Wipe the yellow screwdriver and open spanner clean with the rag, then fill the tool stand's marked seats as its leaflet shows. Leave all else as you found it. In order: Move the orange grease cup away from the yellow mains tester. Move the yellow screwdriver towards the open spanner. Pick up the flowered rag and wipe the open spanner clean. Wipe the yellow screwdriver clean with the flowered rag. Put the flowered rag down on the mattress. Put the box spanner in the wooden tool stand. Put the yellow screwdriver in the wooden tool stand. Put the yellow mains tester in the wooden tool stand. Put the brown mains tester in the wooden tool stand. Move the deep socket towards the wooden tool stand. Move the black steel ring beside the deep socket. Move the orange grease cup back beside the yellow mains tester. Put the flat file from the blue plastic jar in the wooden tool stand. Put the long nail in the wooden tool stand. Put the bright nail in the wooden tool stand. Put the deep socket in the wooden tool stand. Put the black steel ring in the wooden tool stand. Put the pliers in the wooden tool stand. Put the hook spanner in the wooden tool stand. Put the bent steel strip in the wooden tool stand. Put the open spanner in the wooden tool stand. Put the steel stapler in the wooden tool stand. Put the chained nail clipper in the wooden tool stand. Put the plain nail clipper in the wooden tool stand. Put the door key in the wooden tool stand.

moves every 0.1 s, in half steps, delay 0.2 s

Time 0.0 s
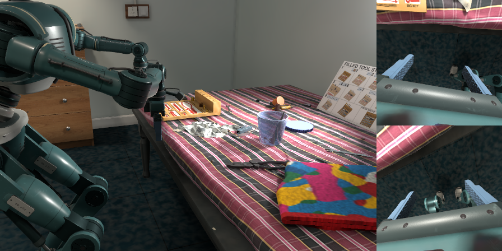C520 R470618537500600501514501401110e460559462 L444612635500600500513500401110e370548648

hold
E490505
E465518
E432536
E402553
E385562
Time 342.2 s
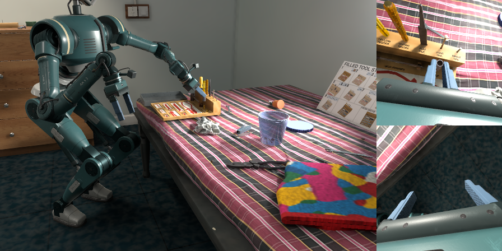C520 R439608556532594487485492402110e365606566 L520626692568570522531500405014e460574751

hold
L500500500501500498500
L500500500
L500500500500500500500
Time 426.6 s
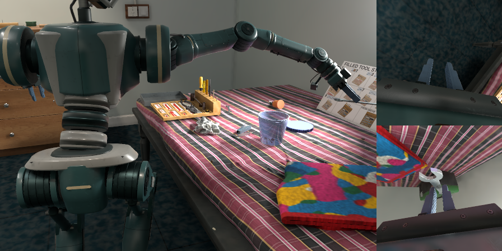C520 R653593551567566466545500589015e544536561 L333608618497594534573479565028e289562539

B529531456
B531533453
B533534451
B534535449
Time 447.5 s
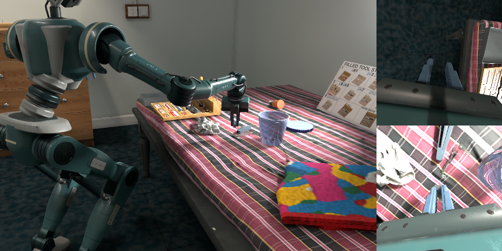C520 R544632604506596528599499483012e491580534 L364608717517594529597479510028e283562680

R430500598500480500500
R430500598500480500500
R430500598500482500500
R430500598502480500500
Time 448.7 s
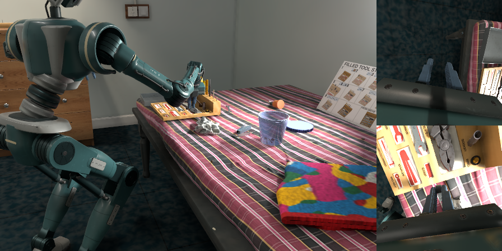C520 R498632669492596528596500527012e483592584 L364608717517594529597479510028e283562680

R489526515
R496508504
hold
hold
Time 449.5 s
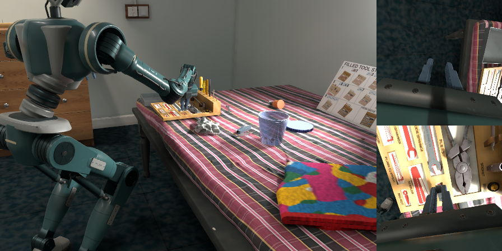C520 R493640677490596528595500532012e480593589 L364608717517594529597479510028e283562679

R500510500
hold
hold
R500502500
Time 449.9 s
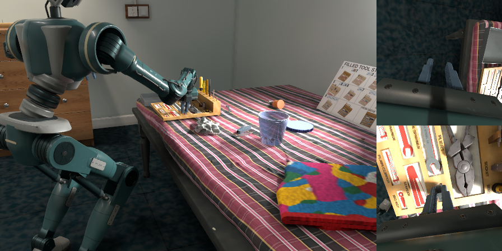C520 R493642677490596528595500532012e479594589 L364608717517594529597479510028e283562679

R500506500
R498508500
R500510500
R500500500
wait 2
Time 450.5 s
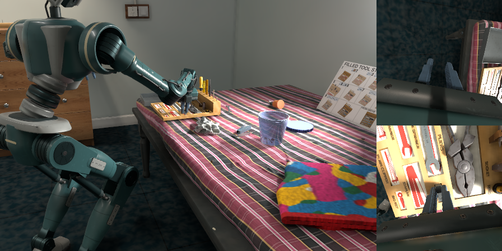C520 R493643677491595528595500532012e479594589 L364608717518594530597479510028e283562679

hold
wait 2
R500500500500500500510
R500500500500500500509
hold
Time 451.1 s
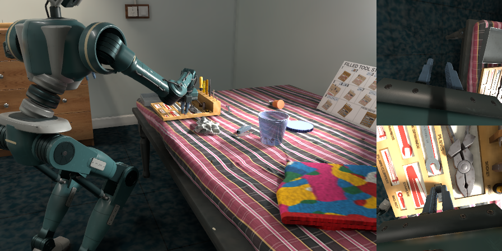C520 R493643677490596528595500532014e479594589 L364608717517594529597479510028e283562679

hold
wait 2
R500466500
R500436496500504500503
R504440482498520500500
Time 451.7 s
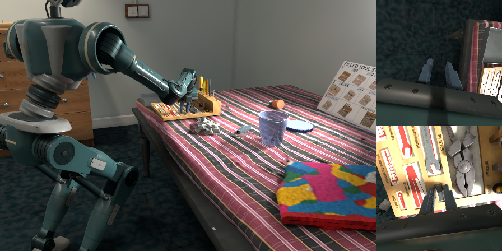C520 R493642677490596528595500532021e479594589 L364608717517594529597479510028e283562679

R509466463496538502500
R510482449496552502500
R511492443496558502504
R511496443496558504500
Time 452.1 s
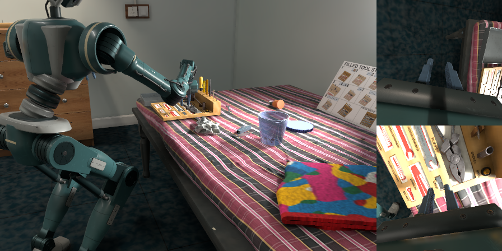C520 R494631669497596528600501506024e482594582 L364608717517594529597479510028e283562679

R511496443494558504503
R511494443494560504500
R511494441494560504500
R511496441494558504500
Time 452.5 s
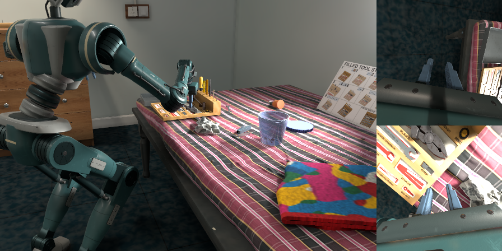C520 R497630658505597525595503467031e482597574 L364608717517594529597479510028e283562679

R511496441494558504505
R511494441494560502500
R509494441494560502503
R509496441494560504500e501502468
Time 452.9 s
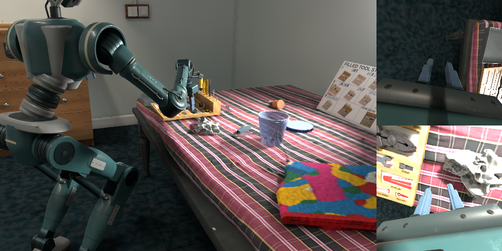C520 R499628643513598516566504425036e481600565 L364608717517594529597479510028e283562679

R509496439496558504500e519482458
R509494439494558502500e528468451
R507494439494560502505e532460453
R507494441496560504500e532456451
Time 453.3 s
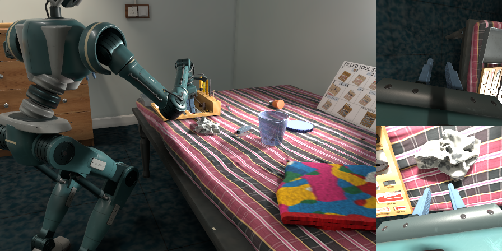C520 R501627632516598508532502405039e482599559 L364608717517594529597479510028e283562679

R509496441498560504500e528452447
R507494441502560504500e523448444
R507494441504560504505e513460443
R507494443504558504500e507462445
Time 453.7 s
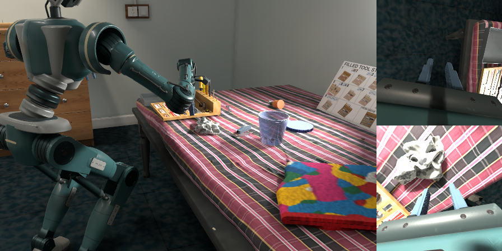C520 R503626617514599498481501402044e490587544 L364608717517594529597479510028e283562679

R507494443504558506500e505456443
R507494441504560504503e501456444
R507494441504560504505
R507494443504560504500
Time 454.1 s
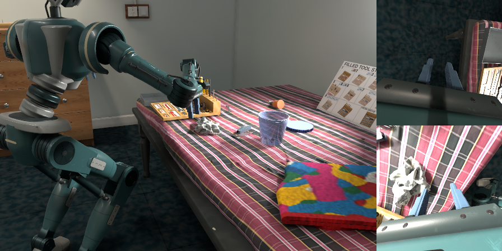C520 R505624604510599497440504420052e491578532 L364608717518594529597479510028e283562679

R507494443504560504503
R507494443502560504500
R505494443502558504500e468508455
R505496443504558504500e454540458
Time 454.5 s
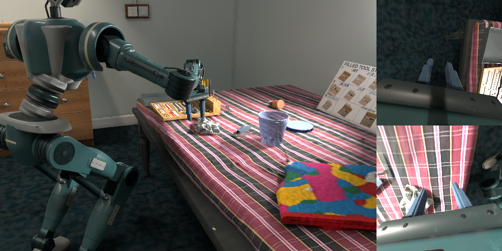C520 R506623592506600496411504455057e489569520 L364608717518594529597479510028e283562679

R507496441504560504505
R509494441502560502500
R509494443502558502500
R507496443502558504500
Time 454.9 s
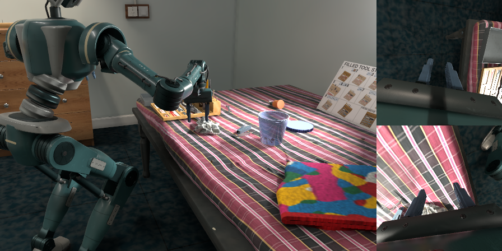C520 R508622579502600498400502499062e478578511 L364608717518594529597479510028e283562679

R506496447502556504500
R503498468502534502500
R501500490500510500503
hold
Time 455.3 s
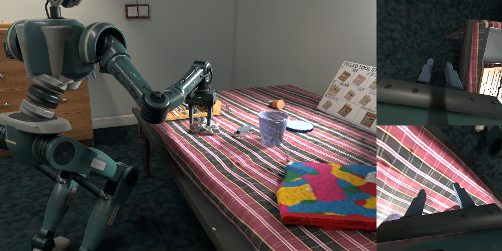C520 R509621569500600501406499535062e470585508 L364608717518594529597479510028e283562679

hold
hold
hold
B502501502
B509504506
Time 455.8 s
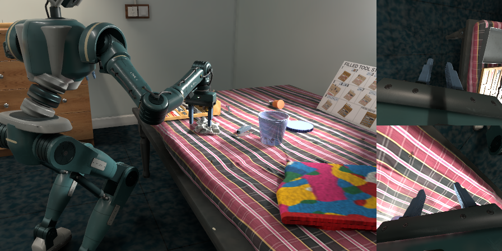C520 R509621569500600501407500536065e469586508 L364608717517594529597479510028e283562680

R500500500 B519509513
B530513520
B539517526
B546521530
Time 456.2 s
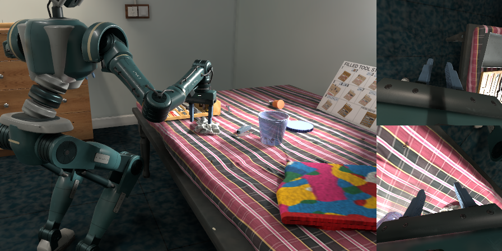C520 R510621582500600501405500532065e473586520 L360608725516594530597479513028e280562684

B551524534
B555526538
B558528540
B559528540
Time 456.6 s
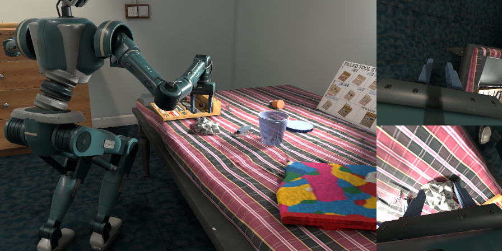C520 R512621621500600501403500522065e481586555 L347608748513594532595479523028e272562699

B558528540
B556527538
B552524535
B546521531
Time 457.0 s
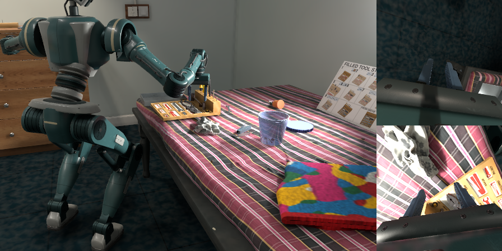C520 R507621666500600500401500510065e485586597 L329608772509594533591479535028e260562714

B538518526
B530514521
B521509515
B511505508
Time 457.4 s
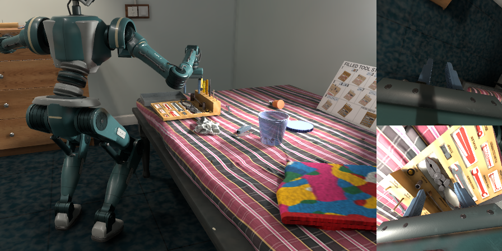C520 R502621697500600500400500502065e485585626 L315608787507594533588479542028e251562724

hold
hold
hold
hold
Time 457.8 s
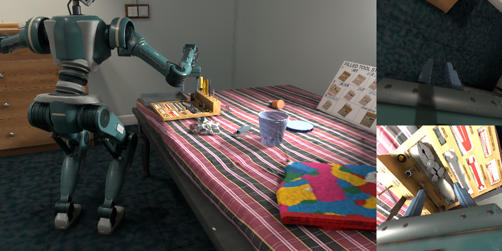C520 R500621701500600500400500501065e485586630 L312608789506594534587479544028e249562725

hold
R500496500 L500496500
R500486500e500486500 L500486500e500486500
R500472500e500470500 L500474500e500472500
R500462500e500460500 L500462500e500460500
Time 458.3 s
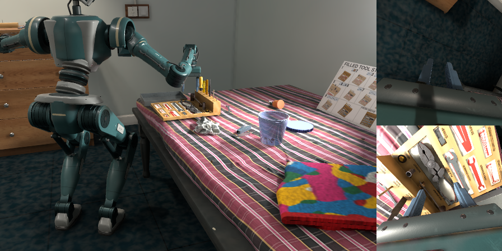C520 R500620701500600500400500501065e485584630 L313607789506594534587479544028e249561725

R500452500e501458502 L500452500e500456500
R500448500e501456502 L500448500e500456500
R500452500e502456501 L500450500e500456500
R500458500e502458501 L500458500e500458500
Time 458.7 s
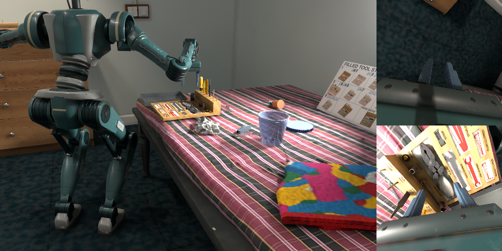C520 R500611702500600501400500501065e485575631 L313598790506594534587479544028e249552725

R500460500e500460500 L500460500e500460500
R500462500e500460500 L500462500e500460500
R500464500e498462499 L500462500e500460500
R500460500e500460500 L500460500e500460500
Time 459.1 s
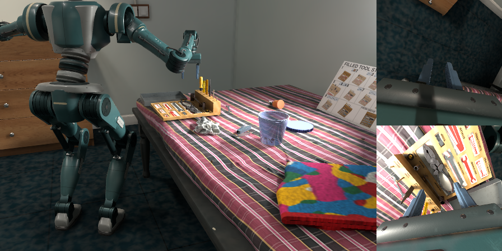C520 R500601702500600501400500501065e485566631 L312588789506594534587479544028e249543726

R500458500e500458500 L500458500e500460500
R500460500e500458500 L500460500e500458500
R498468499e499460498 L500468500e500460500
R500480500e497468497 L499478502e501470498
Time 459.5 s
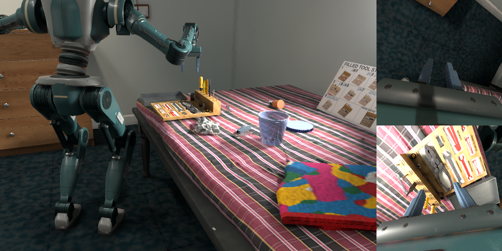C520 R500592702500600500400500500065e485557631 L313579789506594534587479544028e249533725

R500492500
hold
hold
hold
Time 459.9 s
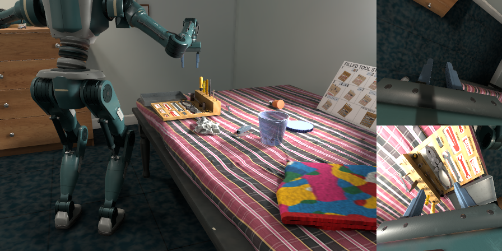C520 R500589702499600500400499500065e484553630 L312575790506594534587479544028e250530725

hold
R543510510
R585520522
R601526526
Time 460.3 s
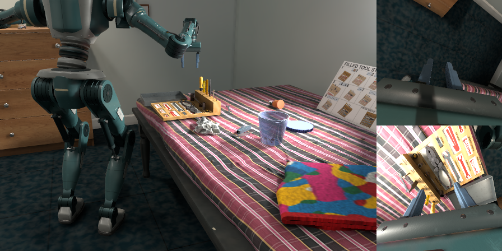C520 R501589702500600500400499500065e485552631 L312575790506594534587479544028e250530725

R601524526e536468541
R601524526501502498500e537462546
R598524528
R594524527
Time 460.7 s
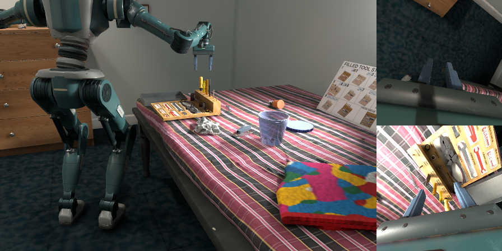C520 R523594708499600500400499501065e493546641 L313575790506594534587479544028e250530725

R590522526501500498500
R583518522
R576516519
R570516518
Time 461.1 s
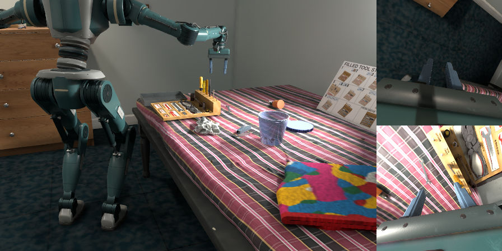C520 R543599713499600500400499502065e498541655 L312575790506594534587479544028e250530725

R546510513
R517504507
hold
hold
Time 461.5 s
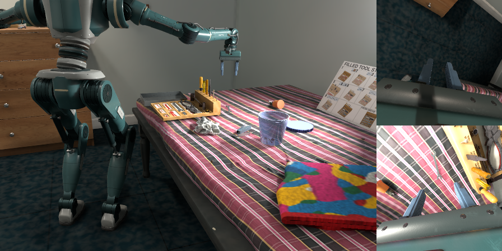C520 R555602716499600500400499502065e498542667 L313575790506594534587479544028e250530725

hold
R499506502e500508500 L500506500e500504500
R499518502e500520500 L500518500e500516500
R499532502e500532500 L500532500e500532500
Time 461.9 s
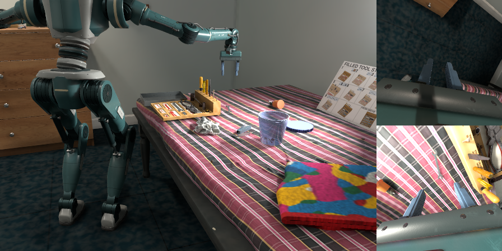C520 R555602716500600500400500502065e498543668 L313575790506594534588479544028e250530725

R500542500e500540500 L500542500e501542498
R500550500e497546503 L500552500e501544498
R500548500e497544503 L500548500e500540500
R500540500e500540500 L500540500e500538500
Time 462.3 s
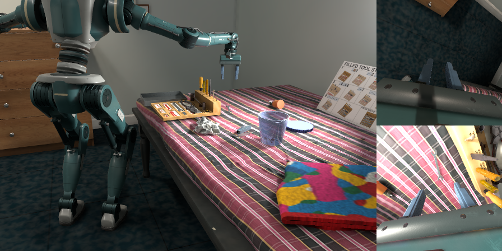C520 R555609716500600500400500502065e498549668 L312582790506594534587479544028e249536725

R501538498e501538498 L500536500e500540500
R500538500e500538500 L500538500e500540500
R500538500e500538500 L500538500e500538500
R500538500e500538500 L500538500e500538500
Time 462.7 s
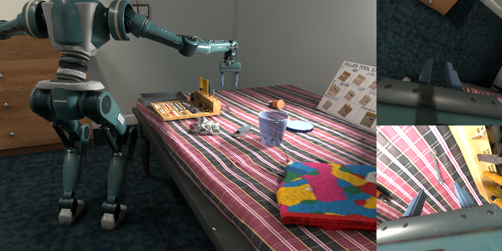C520 R555620716500600500400500502065e498560668 L313593790506594534587479544028e249547725

R500538500e500538500 L500538500e500538500
R500536500e500538500 L500536500e500538500
R500536500e500538500 L500536500e500538500
R500534500e501536498 L500534500e500536500
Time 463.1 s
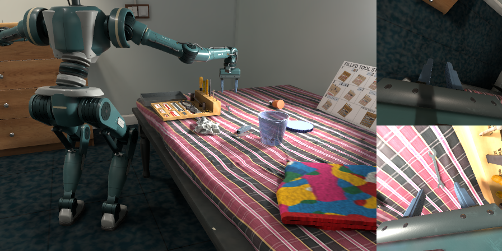C520 R555627716500600500400500502065e498567668 L313600790506594534587479544028e250553725

R500526500e503532497 L500526500e499534502
Le501520502
R500502500
hold
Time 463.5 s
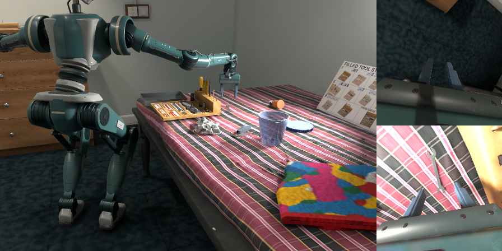C520 R555634716500600500400500502065e498575667 L312608790506594534588479544028e249562725

hold
hold
R500502500498502499500
R500502500499502498500 L500502500
